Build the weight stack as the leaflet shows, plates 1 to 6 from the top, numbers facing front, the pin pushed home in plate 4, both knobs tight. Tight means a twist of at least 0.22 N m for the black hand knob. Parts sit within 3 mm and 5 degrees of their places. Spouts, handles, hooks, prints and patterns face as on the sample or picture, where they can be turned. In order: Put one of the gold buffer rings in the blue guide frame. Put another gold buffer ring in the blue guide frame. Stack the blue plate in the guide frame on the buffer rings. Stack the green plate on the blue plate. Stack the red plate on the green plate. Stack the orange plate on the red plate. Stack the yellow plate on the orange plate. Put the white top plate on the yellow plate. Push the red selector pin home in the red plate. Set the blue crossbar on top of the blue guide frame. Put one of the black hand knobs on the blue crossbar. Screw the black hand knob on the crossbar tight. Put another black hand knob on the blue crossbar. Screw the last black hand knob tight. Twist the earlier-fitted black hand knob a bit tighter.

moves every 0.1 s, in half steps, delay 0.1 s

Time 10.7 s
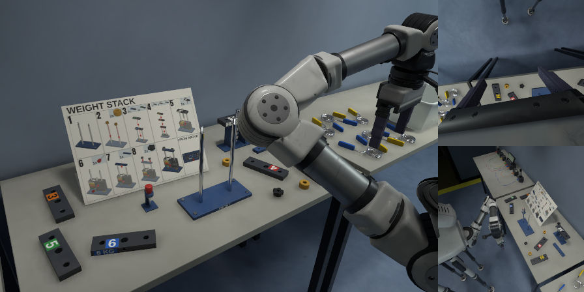C529 R598583413500600500422499437110e522555378

hold
B501499500
B503495502
B505489504
B508483505
B510479507
B513474508
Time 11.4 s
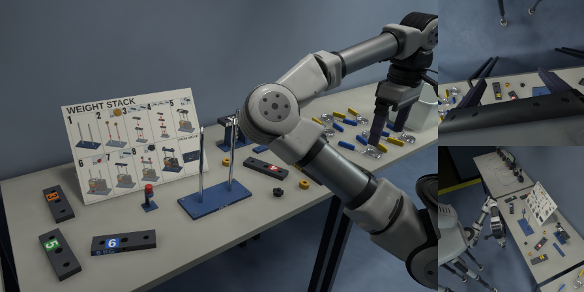C529 R599583417500600500423500436110e523555381

B515470510
B517466511
B519463512
B520461513
B521459514
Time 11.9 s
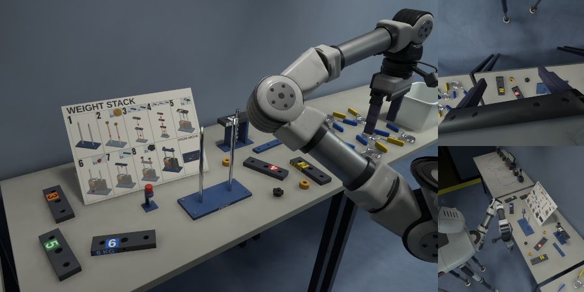C529 R602583432500600500425500433110e527555393

B522457514
B522456514
B522457514
B522458514
B521459514
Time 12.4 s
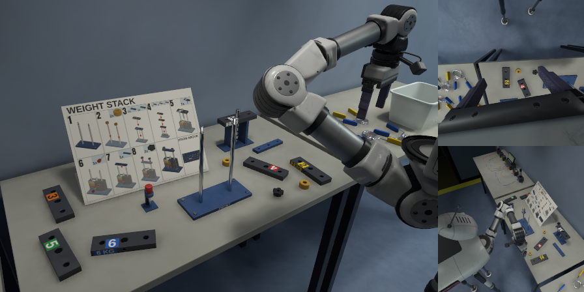C529 R606583454500600499429499430110e533555411

B520461513
B518463512
B517467511
B515471510
B512475508
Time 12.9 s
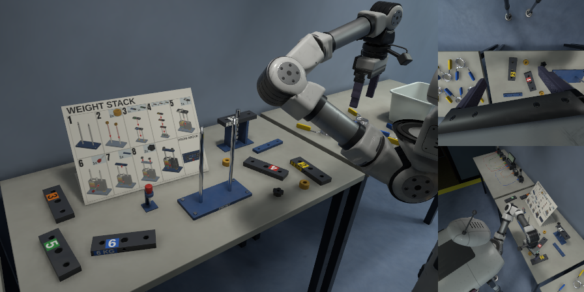C529 R607583473500600499432499426110e537555427

B510480507
B508485505
B505490503
hold
hold
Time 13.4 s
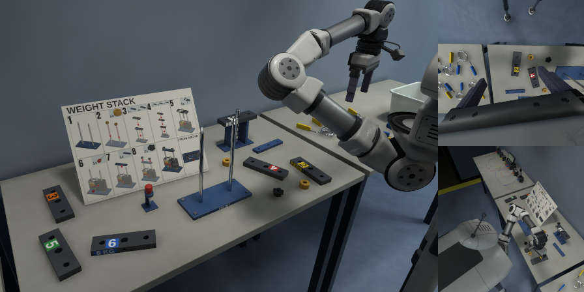C529 R608584483500600499434499425110e538555435

hold
hold
hold
hold
hold
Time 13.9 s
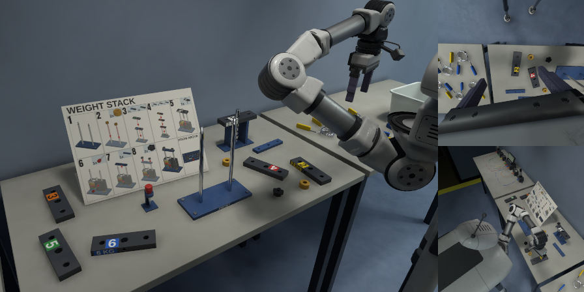C529 R608583483500600499434499425110e538555435

hold
R487526496496490493460
R472556488490480484460
R459580484485470479460
R454592481483466474500
R451598481484464471460e458598421
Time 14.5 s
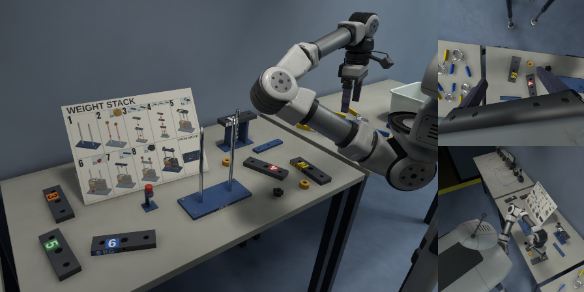C529 R603594481510599494444500417097e532564429

R449602482486462469473e466604407
R448602483488462467500
R448602483489462469500
R448600483492462469500
R449600485494462467500
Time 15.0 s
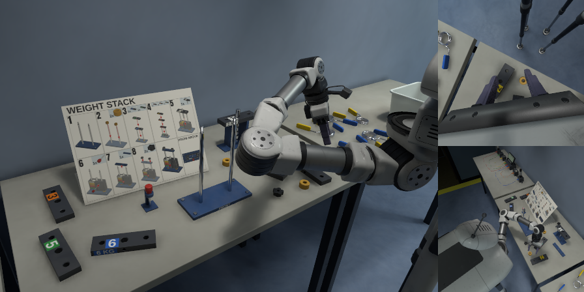C529 R590620476541591490476500403056e525593406

R449598485496462467500
R451594486499464470500e543598406
R456580489502468473500e545578423
R465564492502476479500e539560446
R479538495500486489500
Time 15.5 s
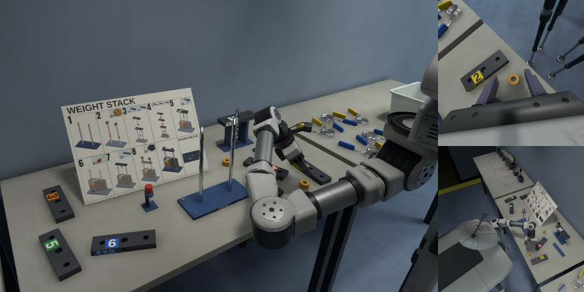C529 R578645472567574506509500400056e534621381

hold
hold
hold
hold
R508512503
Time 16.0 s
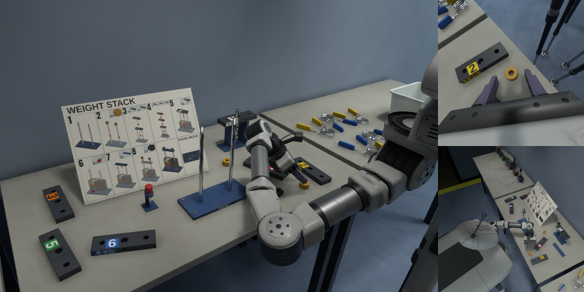C529 R575650472570571511515500401056e537626377

R518524507
R524534508
R523540506
R520534503
R516526502500500500460
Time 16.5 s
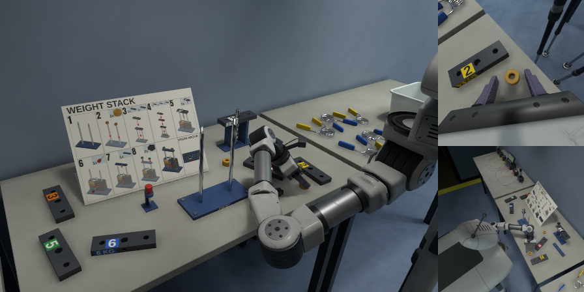C529 R580656473570571510515500401056e538629378

R508514500500500500460
R501504501500500500460
R499500501500500500460
R500500500500500500467
hold
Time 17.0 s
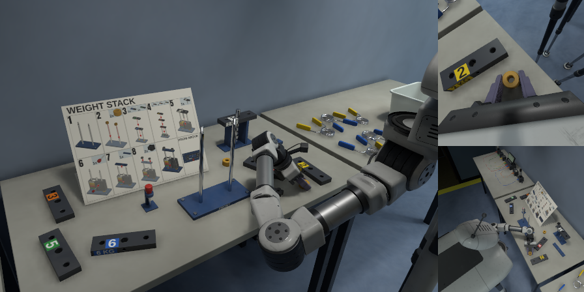C529 R582660474570571510515500401033e538631378

R500496500
R497480500500496500500
R492460497500494500500
R477440494501484501500
R463426491500474500500
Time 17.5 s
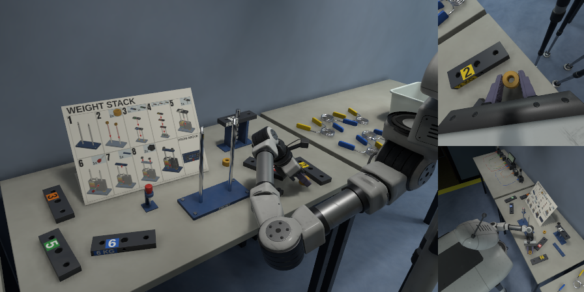C529 R580654473569571513518500402032e538629377

R445416483501460499500
R433410476501452499500
R426408472500446500500
R426406469500444500500
R424408465501444499500
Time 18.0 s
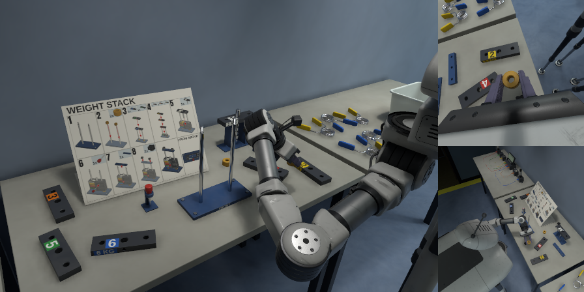C529 R564631468558571539556500417032e544619362

R423408463501446499500
R421408462500446500500
R420410463500448500500
R416414467501450499500
R411418472501452499500
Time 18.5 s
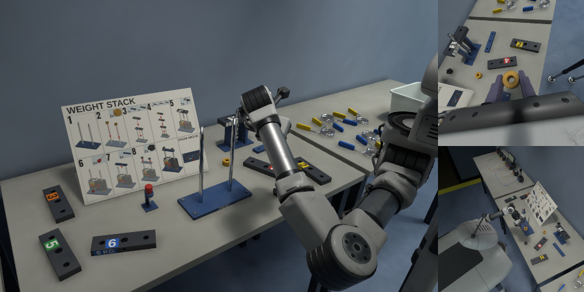C529 R543607458532571563589500454032e555606347

R406424480500456500500
R403432488500462503500e501438501
R412448498500470503500e494448508
R428462503500478500500e488462514
R457480505500488500500e491476511
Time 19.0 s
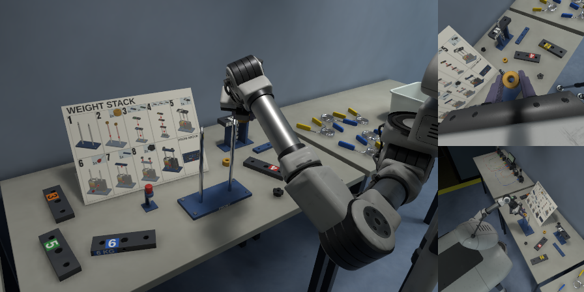C529 R519590454509571570599500487032e557591346

R484494501
hold
hold
R501506518
R502508534
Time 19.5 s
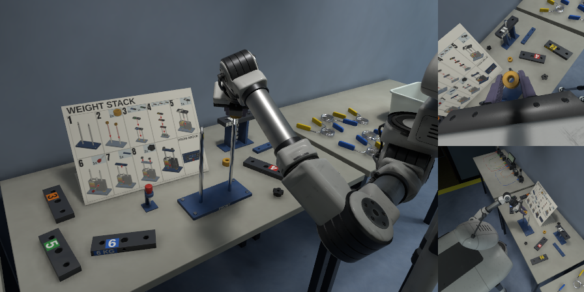C529 R516588455507571570600500490032e556588347

R502510540
R501510538
R501514527
R501516516
R500520506
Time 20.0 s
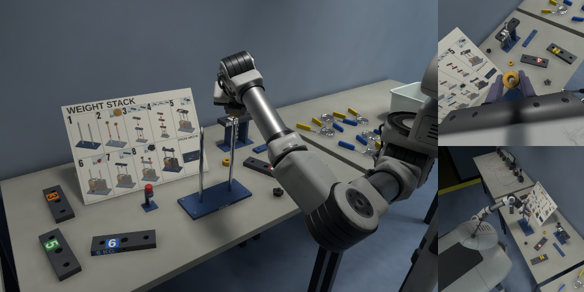C529 R516591464507571570600500490032e551587351

R500526500
R499534499
R499542499
R500558500
R499572499
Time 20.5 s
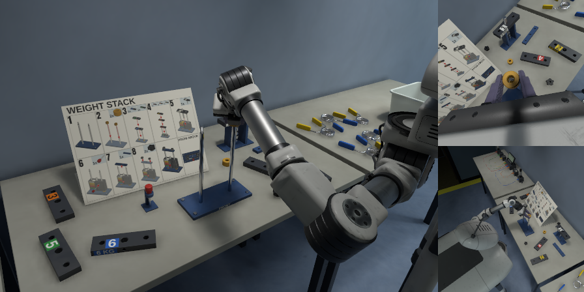C529 R516600464507571570600500490032e552591350

R500586500
R499596499
R499602499
R499604499
R499606499
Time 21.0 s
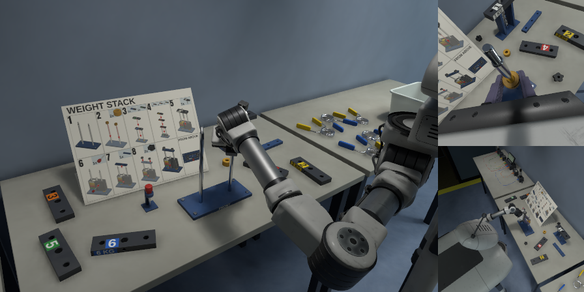C529 R516624464507571570599500490032e554604347

R499604499
R499602499
R499596499
R499580499
R499564499
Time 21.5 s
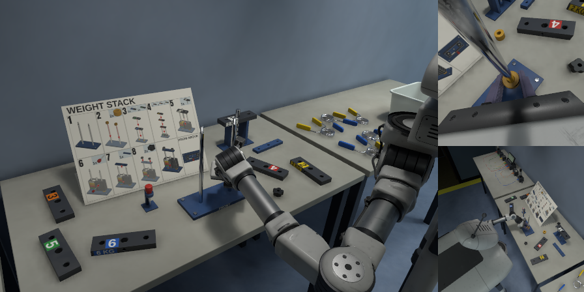C529 R516651464507571571599500490032e558619347

R499544499
R499526499
R499518499
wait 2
R499514499
R499512499
R499508499
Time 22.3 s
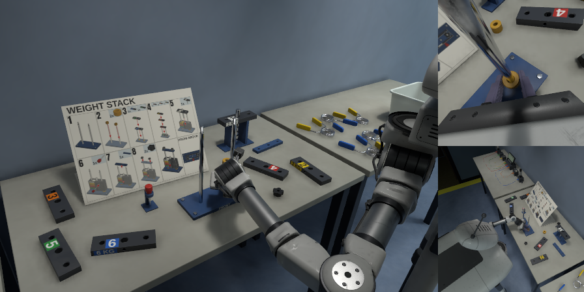C529 R516657464507570572600500490032e560624347

R499506499496500501520
R499504499
hold
hold
hold
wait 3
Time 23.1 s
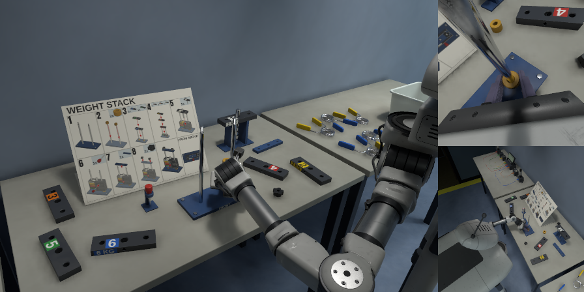C529 R516657464507570571600500490032e560623347

hold
hold
R506502497
R505494485
R502480468
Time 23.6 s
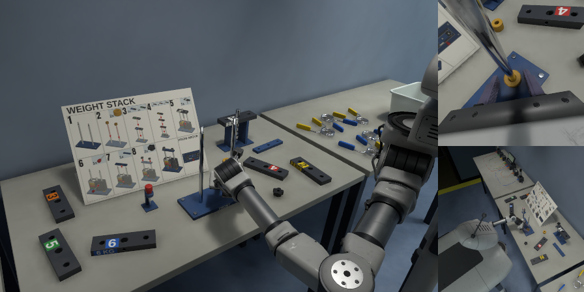C529 R515657464506570571600500491052e560623347

R502464456
R509458455500498500504
R529458464497496500500
R550458477497492500500
R571460504497488500500
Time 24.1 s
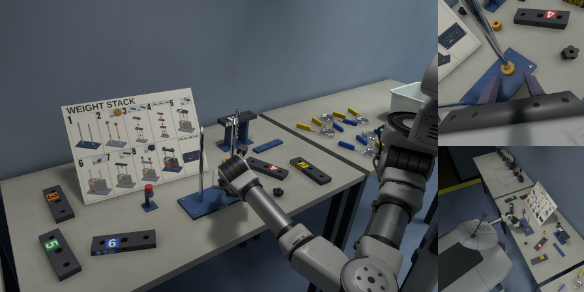C529 R518648454505571570600500492052e567619340

R580466531497484500500
R572478561499480499500
R551492582501478499500
R521504599504476499500
R492514610506472500500e401494576
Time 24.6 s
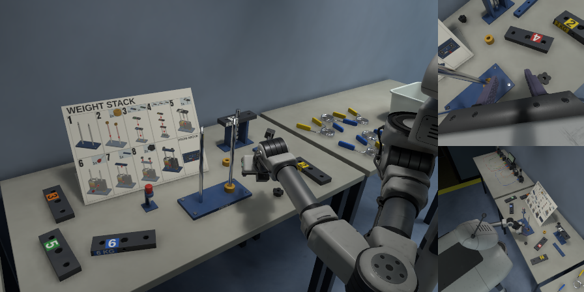C529 R536641464494573569600500508056e566608339

R467520613504468501500e396518591
R450524609504462501500
R439526601504456501500
R436526589503452500500
R441520571500452500500
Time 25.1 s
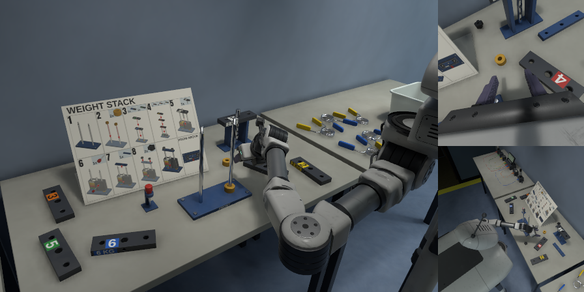C529 R527646492473570566593500538056e541613364

R450514551499458501500
R470508526500474500500
R489504508
hold
hold
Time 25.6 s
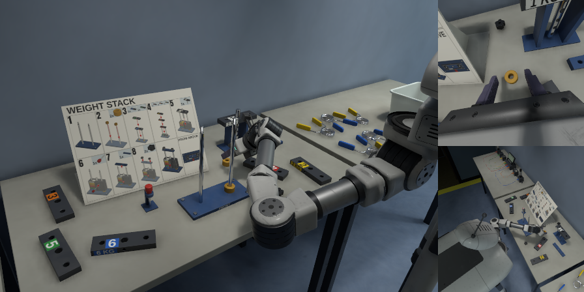C529 R517650504456570556578499562056e533618382

hold
hold
R493516501
R487530504
R487540507497498500500
R487540510
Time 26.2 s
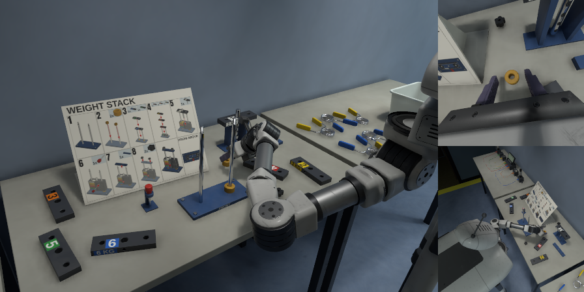C529 R516654504456570556578500562056e533620382

R490532510500500500500
R491522508500500500460
R496512504500500500460
R499504501500500500460
hold
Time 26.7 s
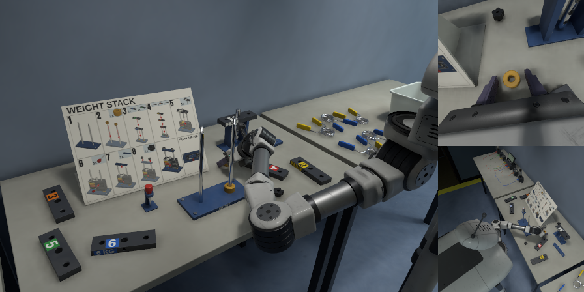C529 R514660507456571555578500563054e533624385

R497502500500500500460
R497502500500500500466
R499498499
R499480499500496500500
R497454497501492501500e490474507
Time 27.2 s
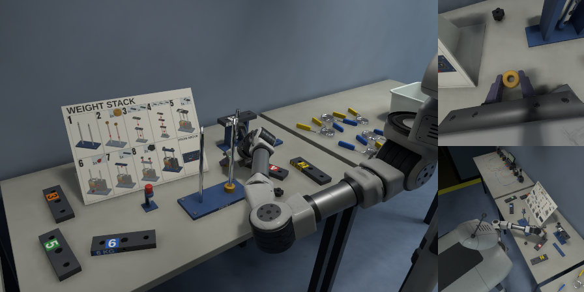C529 R514660506456571555578500563032e533624384

R497428491503482503500e486462514
R493408484503470503500
R488392473504458504500
R485382464503452506500
R484378457501454504500
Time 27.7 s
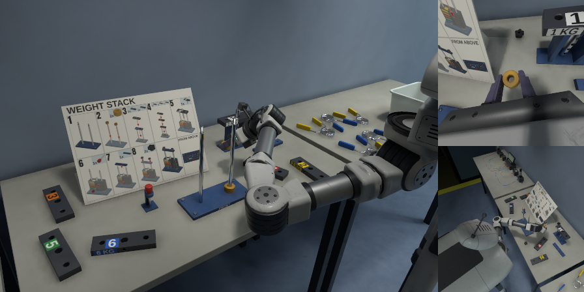C529 R512637502441568544559500580032e530615388

R484378452501462501500
R483382442501470501500
R481386435500476500500
R480394425499482499500e525380440
R480404416499488499500e540380417
